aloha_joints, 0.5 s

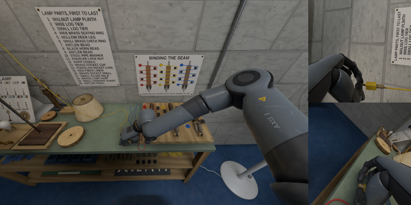R joints 98 33 -110 111 79 -16 8, 430 133 742, 6 1 -100, -7 100 1, 4, tips 17 32 107, 25 60 109, 6 44 72, -13 40 64. L joints 63 90 2 87 62 -68 -29, 534 560 1427, 69 59 -42, -71 45 -54, 0, tips 17 -39 108, 24 -50 109, 6 -44 69, -13 -41 61. Torso joints 521. Base. Head 0 40. Camera 135 0 1286, 77 0 -64, 0 -100 0
[1.095, 1.564, 0.041, 1.514, 1.088, -1.180, -0.504, 0.00, 0.017, -0.039, 0.108, 0.024, -0.050, 0.109, 0.006, -0.044, 0.069, -0.013, -0.041, 0.061, 1.716, 0.580, -1.928, 1.943, 1.387, -0.274, 0.137, 0.04, 0.017, 0.032, 0.107, 0.025, 0.060, 0.109, 0.006, 0.044, 0.072, -0.013, 0.040, 0.064, 0.521, 0.000, 0.000, 0.000, -0.001, 0.697]

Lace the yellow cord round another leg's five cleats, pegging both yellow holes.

[1.088, 1.565, 0.047, 1.515, 1.090, -1.179, -0.505, 0.00, 0.018, -0.043, 0.106, 0.024, -0.046, 0.107, 0.006, -0.044, 0.069, -0.013, -0.041, 0.062, 1.766, 0.598, -1.895, 1.955, 1.543, -0.308, 0.025, 0.04, 0.017, 0.032, 0.107, 0.025, 0.060, 0.109, 0.006, 0.044, 0.074, -0.013, 0.040, 0.066, 0.521, 0.000, 0.000, 0.000, -0.002, 0.697]
